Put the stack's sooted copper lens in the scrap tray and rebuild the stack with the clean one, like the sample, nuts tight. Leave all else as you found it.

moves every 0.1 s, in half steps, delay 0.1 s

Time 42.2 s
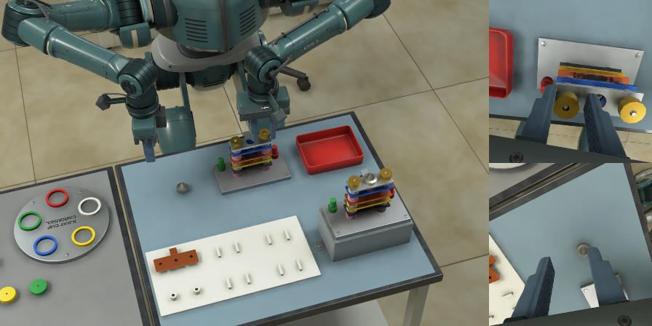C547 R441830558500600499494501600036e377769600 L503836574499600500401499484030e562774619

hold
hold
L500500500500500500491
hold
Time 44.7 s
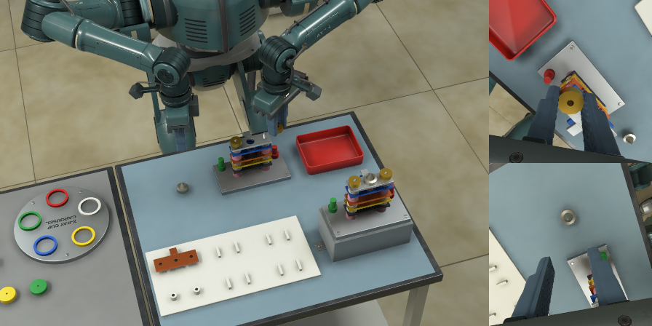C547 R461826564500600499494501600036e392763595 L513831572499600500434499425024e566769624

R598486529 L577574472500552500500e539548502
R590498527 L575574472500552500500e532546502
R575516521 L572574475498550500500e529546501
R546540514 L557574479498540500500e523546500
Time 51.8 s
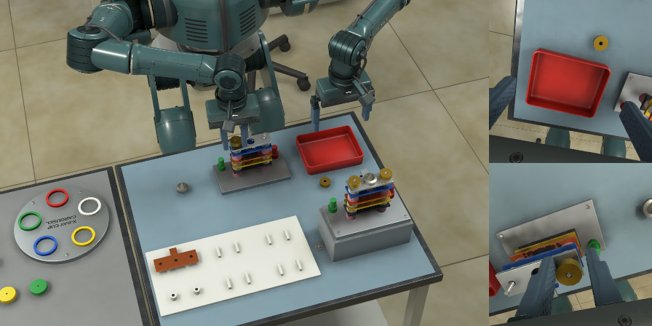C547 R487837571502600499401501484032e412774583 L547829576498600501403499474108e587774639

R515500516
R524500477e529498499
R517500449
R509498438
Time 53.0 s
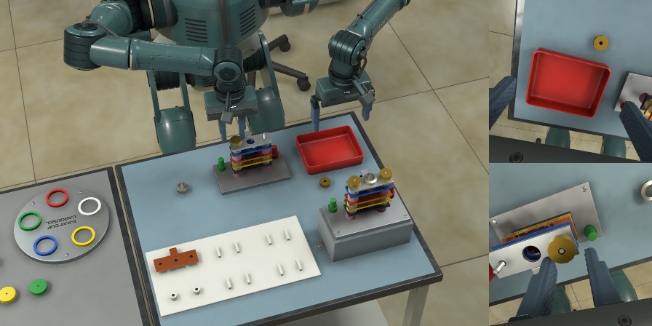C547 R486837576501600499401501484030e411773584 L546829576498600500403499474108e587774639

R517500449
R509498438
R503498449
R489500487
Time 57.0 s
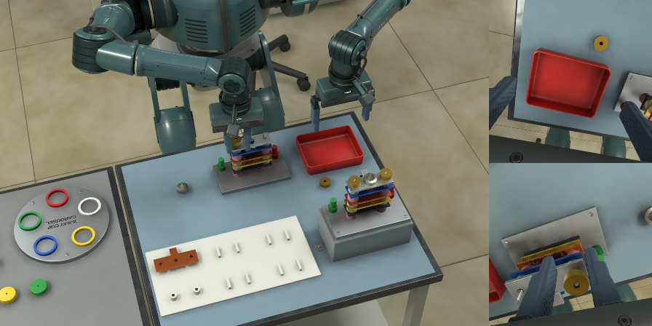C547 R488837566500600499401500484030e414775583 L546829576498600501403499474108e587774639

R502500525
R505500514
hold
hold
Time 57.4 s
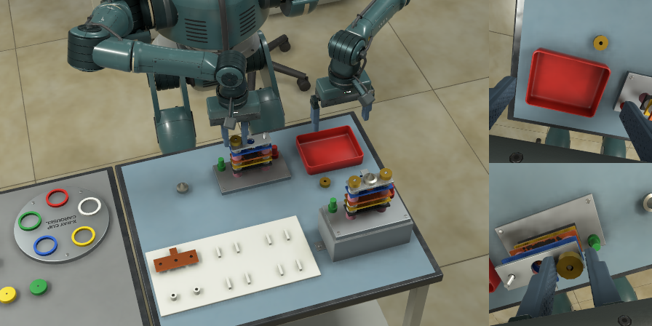C547 R488837571501600499401501484030e413774583 L546829576498600501403499474108e587774639

R500500500500500500491
hold
hold
hold
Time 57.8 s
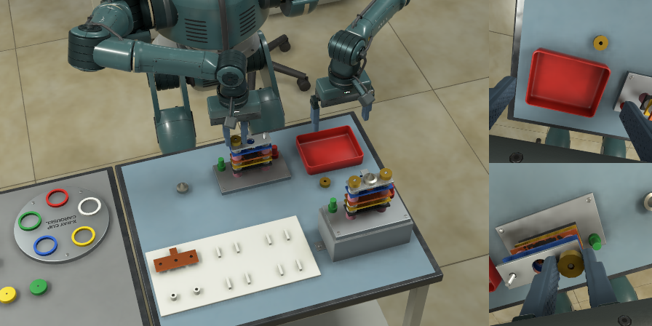C547 R488837571501600499401501484024e413774583 L546829576498600501403499474108e587774639

R500500500500494500500
R500498500500466502497
R500498500500436502500e499504498
R500498500500420500500
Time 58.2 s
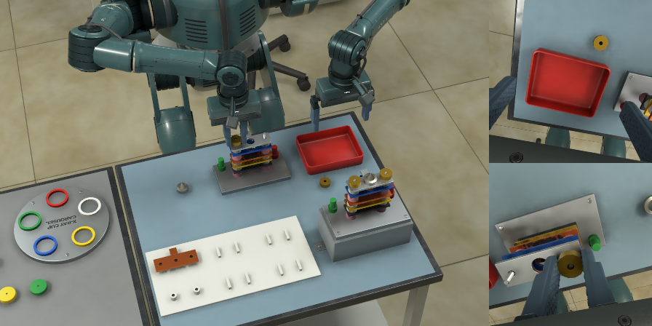C547 R488837571500600499403500475024e413775583 L546829576498600501403499474108e587774639

R500498500500416500500
R500498500500416500500
R500498498500422502500
R498498500500450502500
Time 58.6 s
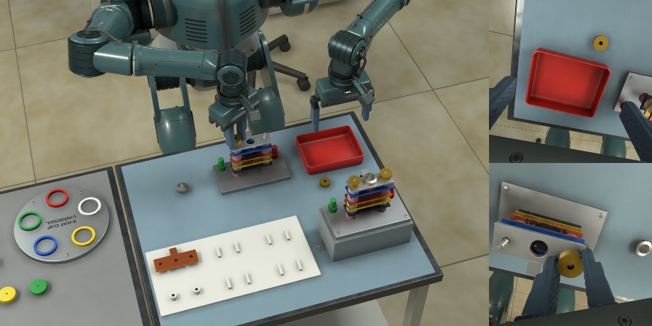C547 R488836571501600499434500425024e412777582 L546829576498600501403499474108e587774639

R500498500500480500500
hold
hold
R500470500
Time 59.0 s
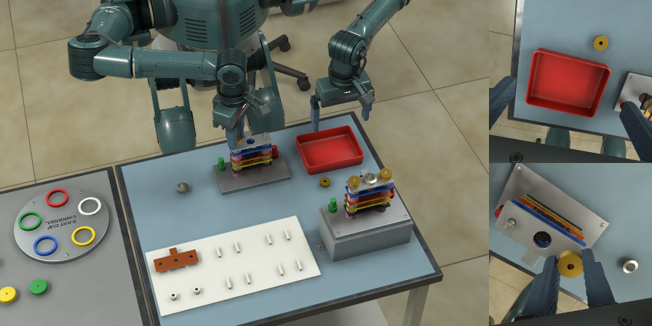C547 R488836571501600499453499412024e412779581 L546829576498600501403499474108e587774639

R495446497500504500500e497470512 L496500501
R475458485500518500500 L473498499
R453494472500534500500 L447496497
R438534462500546500500 L421496493
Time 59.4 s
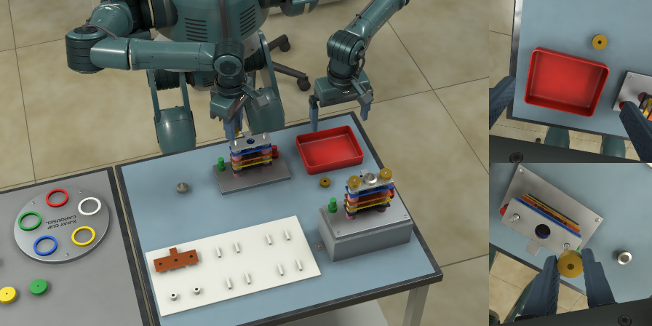C547 R486829570501600499448499415024e411775583 L544829576498600500403498474108e586774638

R432560458500550500500 L405494493
R430574458502552500500 L398494495498498500500e442480459
R430576458502552500500 L400494495e438478460
R432576458500552500500 L399494493500500500500e434484459
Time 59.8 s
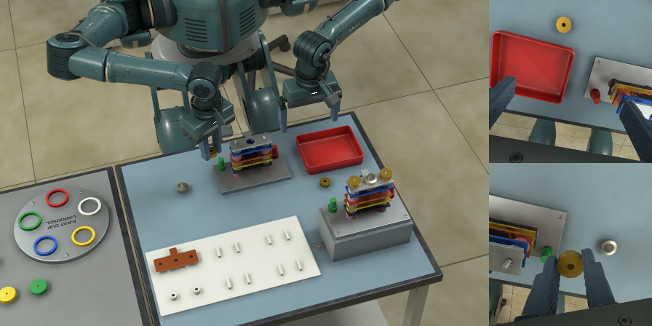C547 R472839562500600499422500438024e399780583 L526828575499600500403499474108e576771630

R436574459499548498500 L399496493e432488460
R448574468498538500500 L403502494
R464572479500526500500 L411508494
R484562490500512500500e495524497 L439530497
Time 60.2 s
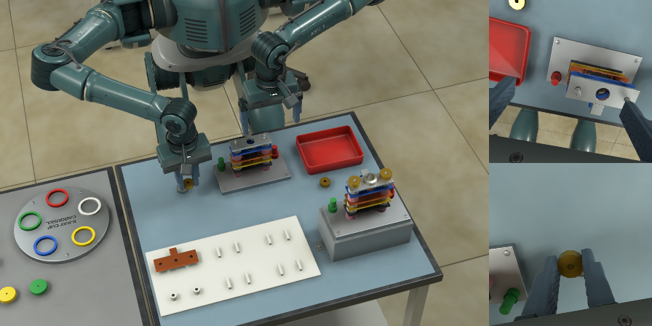C547 R459855554501600499405500468024e390788584 L504827574499600501403499474108e562768622

R493552494e501516496 L468550498
R499530498 L488562499
R500510500500500500512 L496564499
L500558500
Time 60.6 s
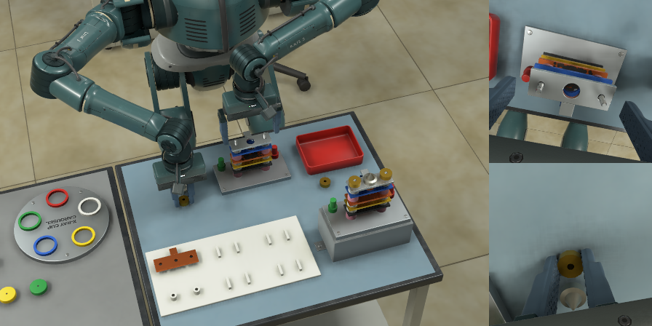C547 R456866552501600499404500473024e390792584 L495836573499600501403499474108e556772617

L500548500e500514494
L500528500e499506498
L500510500500500500478
hold
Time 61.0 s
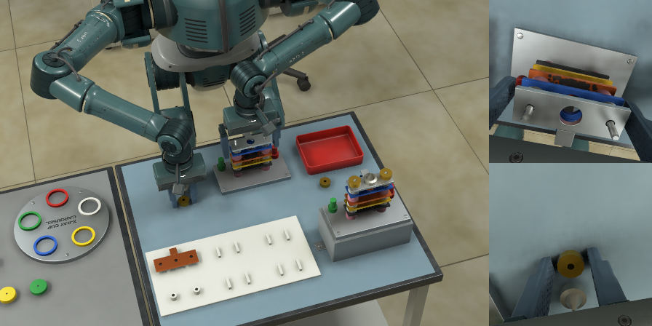C547 R456866552501600499404500473036e390792584 L495846573499600500403499474108e555775615

hold
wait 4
L500498500500500500490
hold
hold
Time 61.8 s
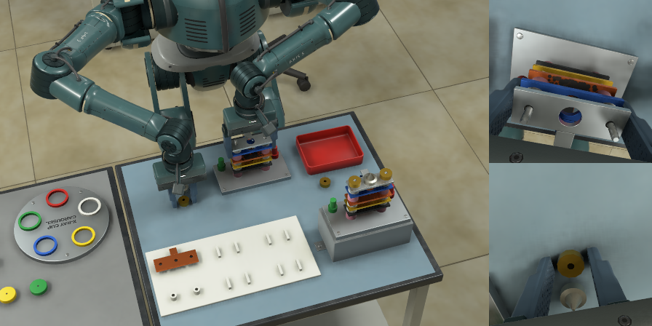C547 R456866552501600499404500473036e390792584 L495846573499600501403499474093e555775615

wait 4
L500498502
hold
hold
hold
L500474500
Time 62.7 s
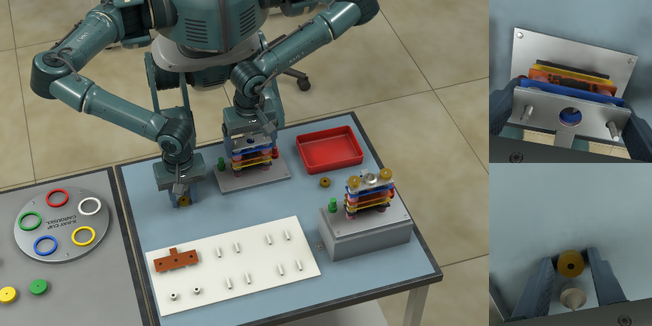C547 R456866552501600499404500473036e390792584 L495846573499600501403499474093e556775615

L500448500
L500432500
R500496500 L500430500
R502472500 L502430500e496468516
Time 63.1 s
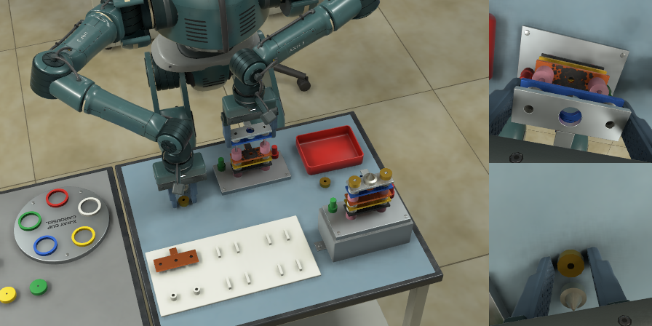C547 R456866552501600499404500473036e390792584 L495835573499600501403499474093e556772617

R505444503 L509436506
R523424514 L532460520
R543418527 L557490537
R561422538 L577518548
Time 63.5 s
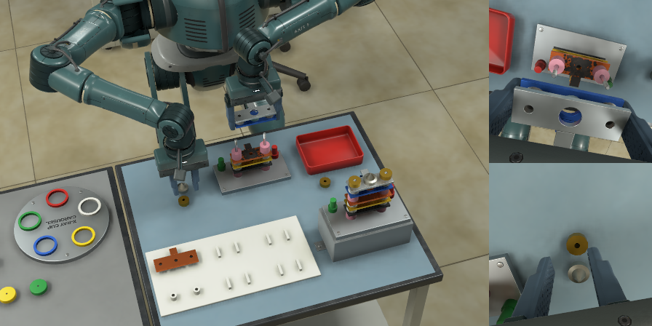C547 R459854554501600499404501473036e390788584 L500825576499600500403499474093e558767621

R569430544e548456498 L583534554e582508550
R573436545 L585544554e581514554
R573436545 L587544557e580520557
R573438545 L587544557e579526563
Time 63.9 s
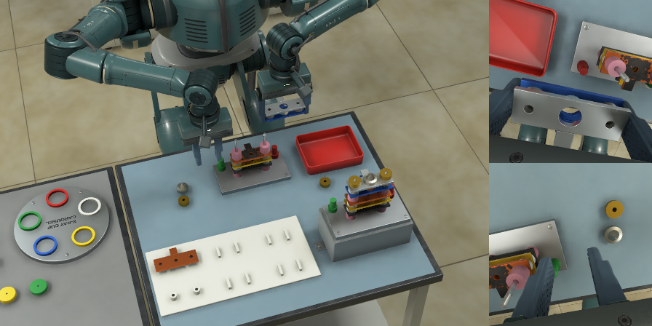C547 R474839563501600499404500473036e399779584 L517832587499600500403499474093e575769630

R568448542 L587542557e574530568
R550488531 L585542554e569534571
R532530520 L583542554e563536576
R514560510 L585542554e560542583
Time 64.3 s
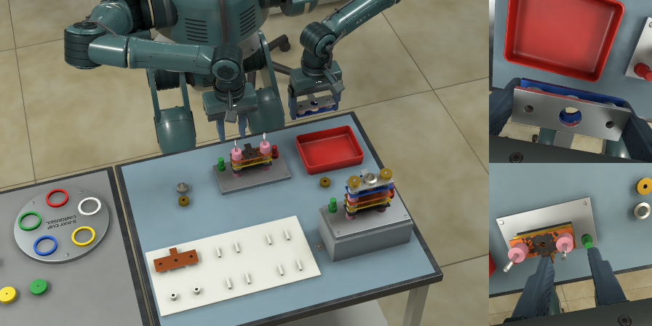C547 R486832571501600499404500473036e411773584 L536842598499600500403499474093e591775644

R506568501 L585542554500500500500e554546590
R500562498 L585542554e546550594
R500552500 L585542554e538554596
R500528502 L580544551e528556592
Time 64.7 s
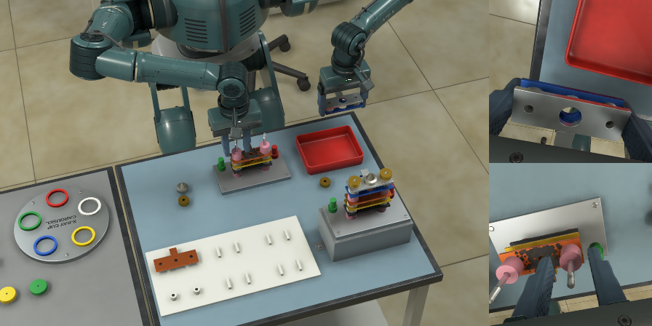C547 R488846571501600500404500473036e413778581 L554851610499600500403498474093e603785663

R500510500498500500482 L575546548e519554587
L553546536
R498500500 L528542519
L509526506
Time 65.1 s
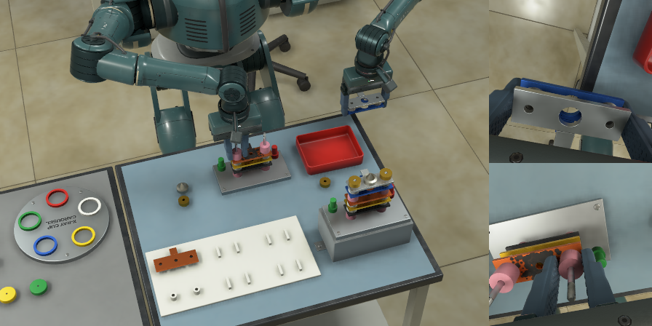C547 R488848571501600499404500473023e413780581 L568861618499600500404499474093e608796681

hold
hold
R500500500502500500495 L500498498
hold
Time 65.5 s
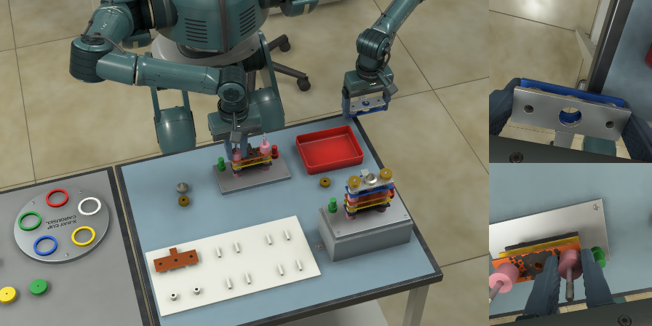C547 R488848571501600499404501473022e413780581 L568863619499600500404499474093e608798682

R500500500500500500500
hold
hold
R500468500
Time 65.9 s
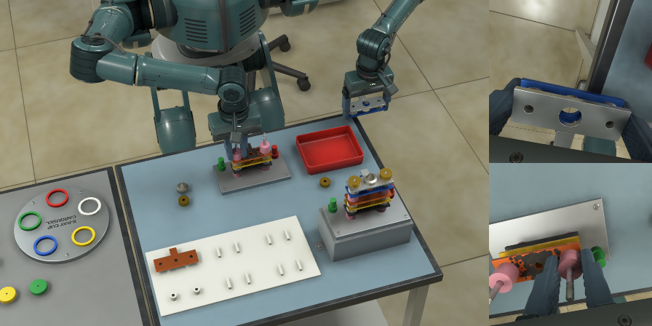C547 R488848571501600499404501473022e413780581 L568863619499600500404499474093e608797682

R500432500
R500402500
R497402495
R486452472
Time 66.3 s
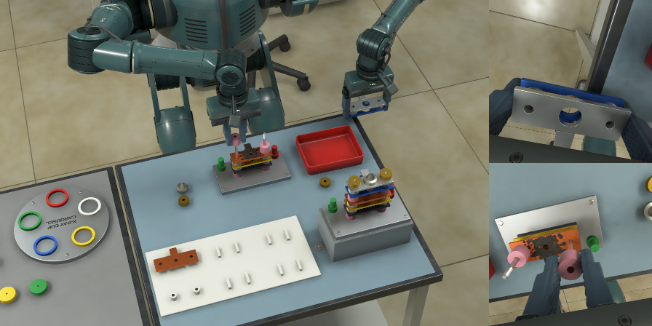C547 R488833571501600499404501473022e412775583 L568863619499600500404499474093e608797682

R476512449
R467564434e483532487
R470582433e485540486
R469592434e487548484
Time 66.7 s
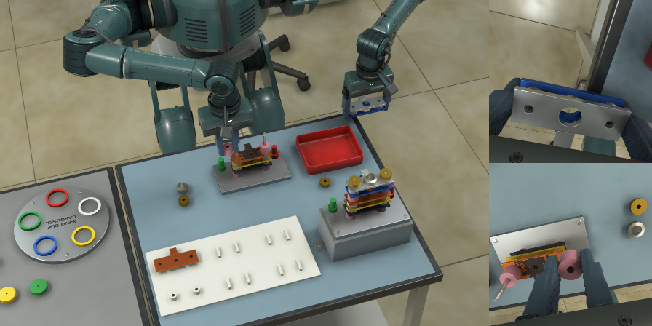C547 R482837561501600499404500473022e410777582 L568863619499600500404499474093e608797682

R471590437e491550485
R475586450e495544488
R482582465
R490570481
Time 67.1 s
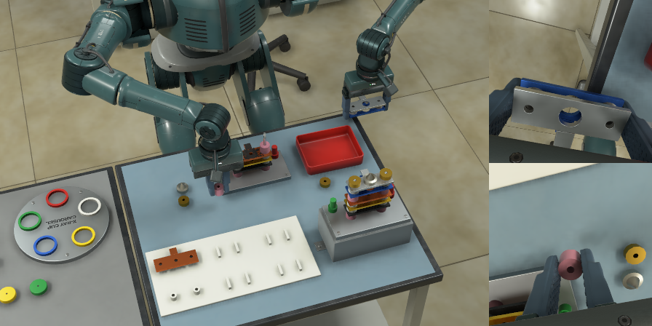C547 R477856549501600499404500473022e408787579 L568863619499600500404499474093e608797682

R498556493
R500532500
R500512500500500500513
hold
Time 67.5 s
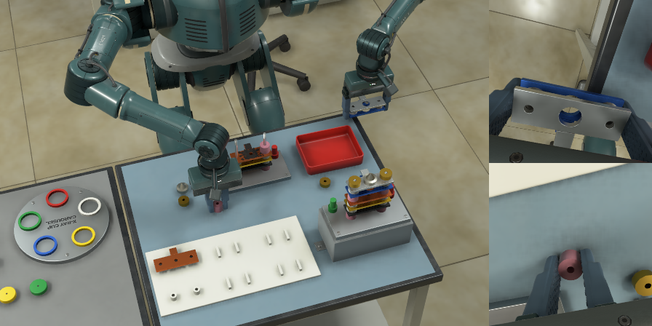C547 R476866547501600499404500473022e409793578 L568863619499600500404499474093e608797682

R500500500
hold
hold
hold
R501470502
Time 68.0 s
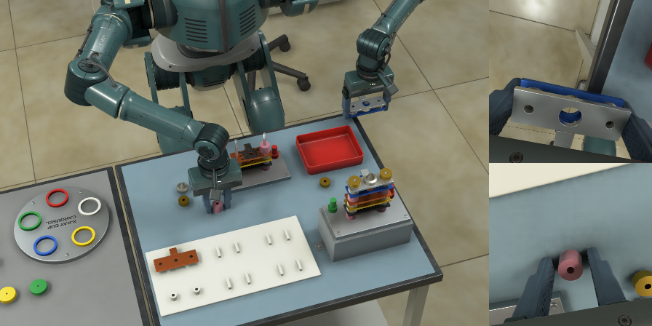C547 R476866547501600499404500473035e409793578 L568863619499600500404499474093e608797682

R505438505
R521420522
R539420541
R554426555e532452510
